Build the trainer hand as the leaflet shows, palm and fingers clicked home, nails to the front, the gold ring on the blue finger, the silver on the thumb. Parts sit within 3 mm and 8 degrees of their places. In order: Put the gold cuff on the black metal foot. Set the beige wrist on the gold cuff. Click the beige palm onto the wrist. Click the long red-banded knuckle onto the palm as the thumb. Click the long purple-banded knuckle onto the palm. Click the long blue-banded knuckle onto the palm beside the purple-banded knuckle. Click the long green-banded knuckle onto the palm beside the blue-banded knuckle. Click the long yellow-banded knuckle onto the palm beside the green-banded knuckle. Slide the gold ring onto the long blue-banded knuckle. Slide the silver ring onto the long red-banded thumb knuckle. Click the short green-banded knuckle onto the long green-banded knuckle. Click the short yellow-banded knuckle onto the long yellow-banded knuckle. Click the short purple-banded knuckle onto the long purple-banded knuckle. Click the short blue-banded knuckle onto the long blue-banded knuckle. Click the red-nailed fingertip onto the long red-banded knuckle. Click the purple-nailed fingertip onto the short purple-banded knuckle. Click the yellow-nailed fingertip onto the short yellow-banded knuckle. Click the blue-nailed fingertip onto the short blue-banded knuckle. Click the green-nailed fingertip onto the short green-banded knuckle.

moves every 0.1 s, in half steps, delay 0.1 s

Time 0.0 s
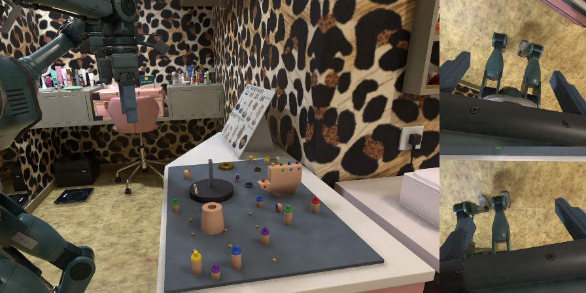C517 R450530403500600500540500408110e411472339 L405518485499600500540500408110e360475544

hold
B504499497
B515496489
B528492478
B541487469
B550484462
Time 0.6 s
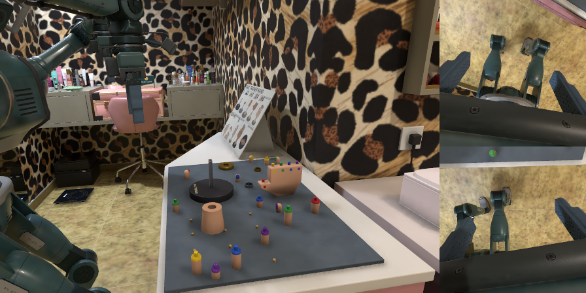C517 R457530399501600500535499406110e414472338 L415518483500600500535500406110e370475544

B555483459
B556483458
B553483460
B545485465
B534489473
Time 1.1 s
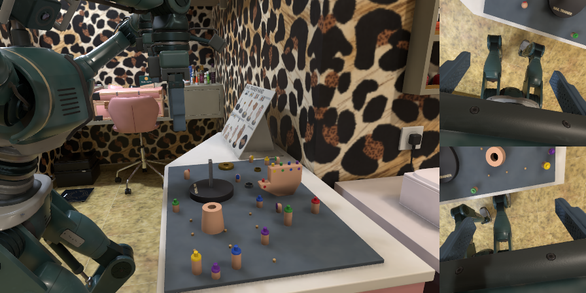C517 R482531383500600500521500402110e429472328 L453518472499600500521500402110e417475539

B521494483
B508498493
hold
hold
hold
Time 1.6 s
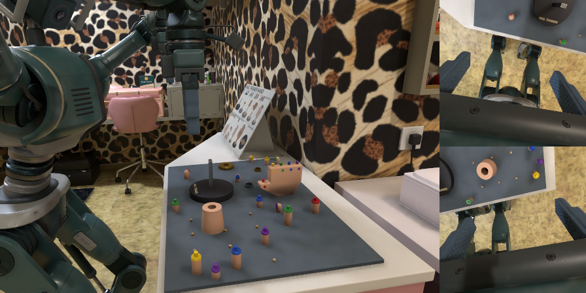C517 R487530377500600500516500401110e434472324 L462518467499600500517500401110e433475536

hold
hold
hold
L510520507500500500460
L523542517500500500460
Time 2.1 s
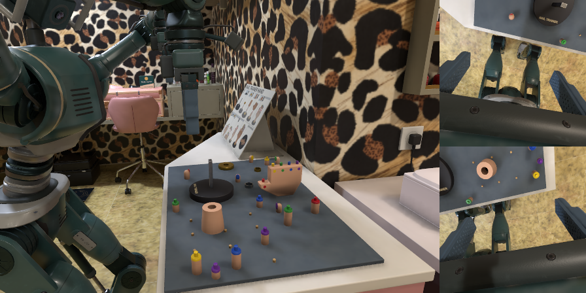C517 R487530377500600500516500401110e433472324 L462518467500600500517500401110e433475536

L539566527500500500462
L550584533
L554598538
L555602539e514548515
L557600538
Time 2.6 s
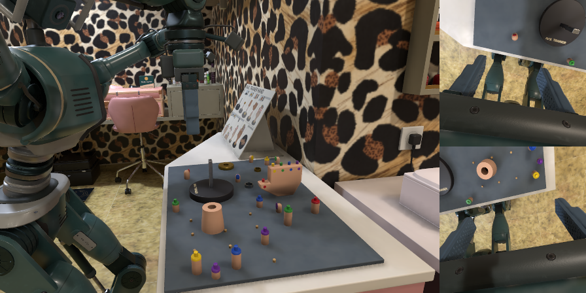C517 R487530377500600500516500401110e433472324 L474540476499600500516500401068e437486541

L558600539
L556602540
L558602542
L558600539e516546496
L557600538e517546492
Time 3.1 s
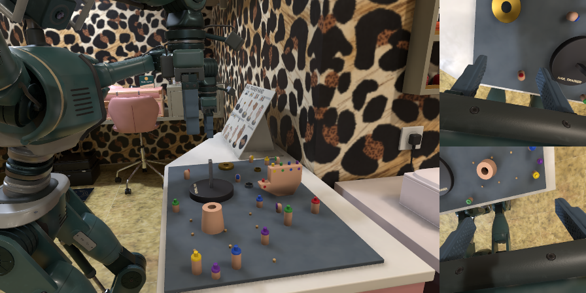C517 R487530377500600500516500401110e433472324 L489568486499600500517500401068e440501543

L555594536e517548489
L550584533e516540485
L536562524e512534489
L524538514e509524492
L512516508
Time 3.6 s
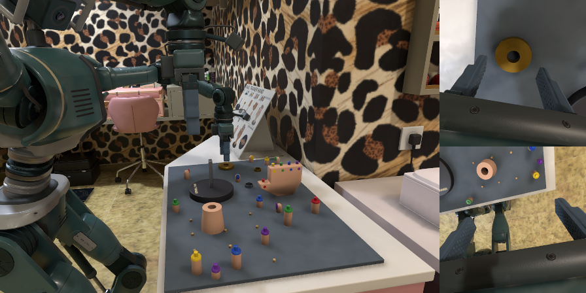C517 R487530377500600500516500401110e433472325 L501589494498600500516500401068e445512540

L504506502501500499500
hold
hold
L500500500
hold
L499508499
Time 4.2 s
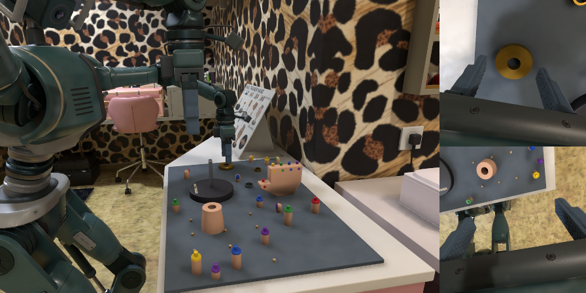C517 R487530377500600500516500401110e433471324 L502591495499600501516501401068e445514539

L496522496
L496530496499500501500
L497528497
L499520499500500500460
L500508500500500500460
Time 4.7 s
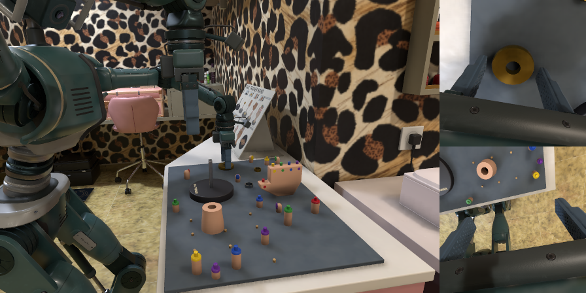C517 R487530377500600500516500401110e433471324 L501596494499600500516500401068e446516539

L500502500500500500460
L500500500500500500460
L500500500500500500490
L500500500500500500490
L500486497500500500490
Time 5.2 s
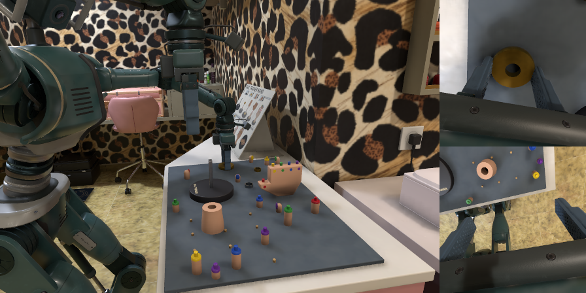C517 R487530377500600500516500401110e433471324 L501597494499600500516500401052e446517538

L499464493
L494446473
L485440440e511464482
L480440410e523462463
L477436393e527464450
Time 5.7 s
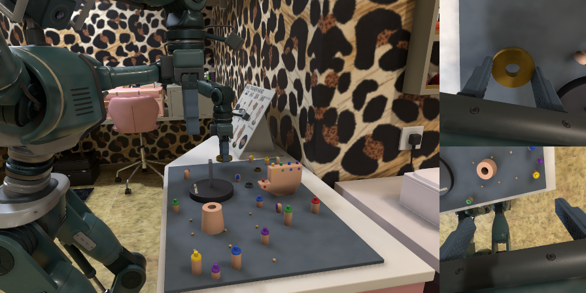C517 R487530377500600500516500401110e433471324 L499586485499600500516500401052e447512537

L476434386e531466439
L476434386e530466432
L475442387e525468430
L476456389
L480476407
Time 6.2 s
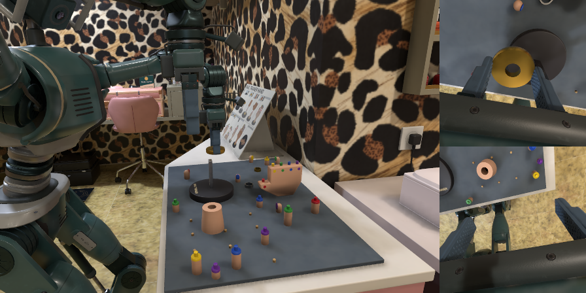C517 R487530377500600500516500401110e433472325 L493569454499600500516500401052e454502521

L487498439
L494508467
L499506487
hold
hold
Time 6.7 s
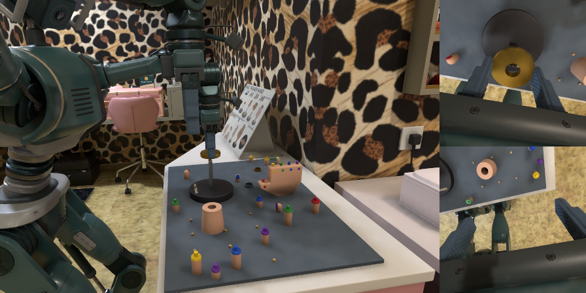C517 R487530377500600500516500401110e433472324 L490568442499600500516500401052e458502509

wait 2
L499510501501500499500
L499516501
L499518501
L500514500
L500512500
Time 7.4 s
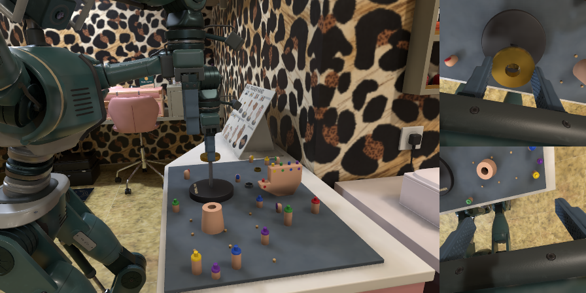C517 R487530377500600500516500401110e433472324 L490571442499600501516501401052e458503509

L500510500
L500506500
hold
hold
L500524500
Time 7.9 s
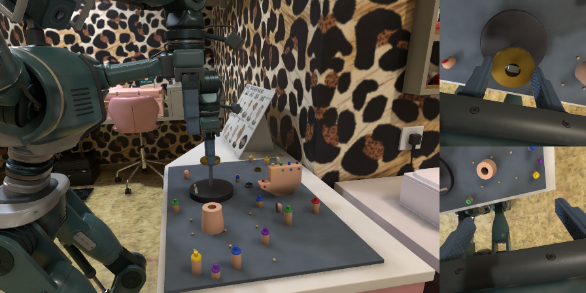C517 R487530377500600500516500401110e433472324 L490573442499600500516501401052e458504509

L500548500e503518497
L500564500e503524497
L500568500
L500562500
L500546500
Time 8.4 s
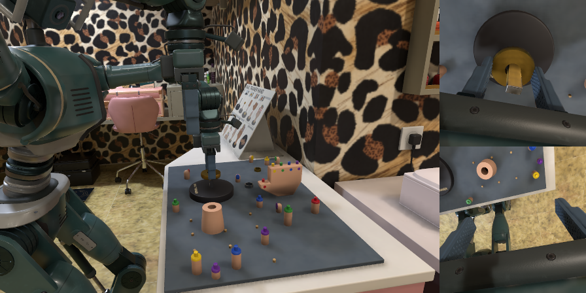C517 R487530377500600500516500401110e433472324 L490585442499600500516501401052e459510508

L500526500
L500512500499500499513
hold
hold
hold
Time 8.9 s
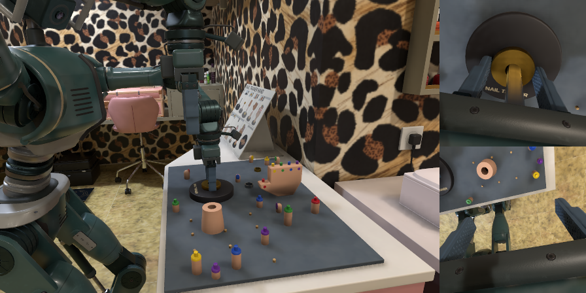C517 R487530377500600500516500401110e433472324 L490592442500600500516500401062e459514508

L500496500
L500478500
L501454501
L501424504500504500500
L500406508500506500500e492448512
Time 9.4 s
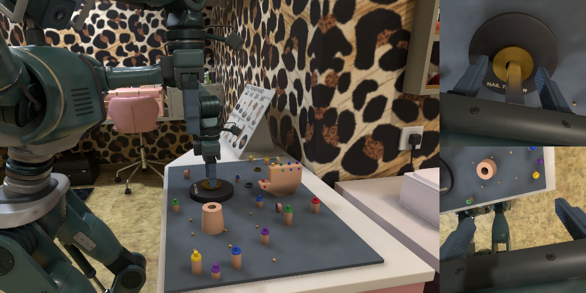C517 R487530377500600500516500401110e433472324 L490587442500600500516500401065e459512509

L504412516500508500500e489448515
L505434523500514500503
L512462546501528501500
L517486571501544501500
L523498593499554501500
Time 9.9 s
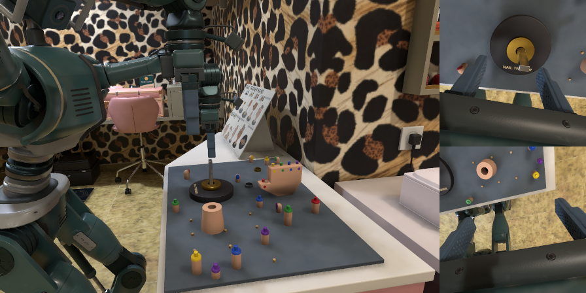C517 R487530377500600500516500401110e433472324 L491568449500600500503500400068e456502515

L524502603501560501500e472508570
L524504606501564501500e471506563
L526502604500566500500e469506558
L526502602500562500500
L523502593503556500500
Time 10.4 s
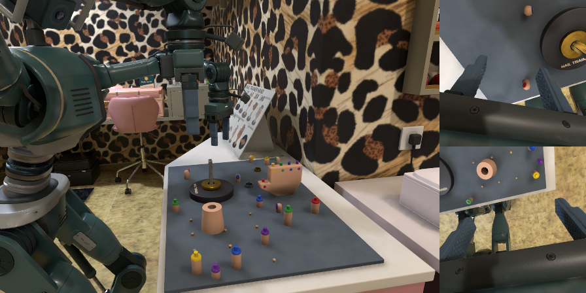C517 R487530377500600500516500401110e433472324 L498568476499600500449499414068e449504532

L517502569503542500500
L511502544500528500500
L506502521500514500500
L501500507
hold
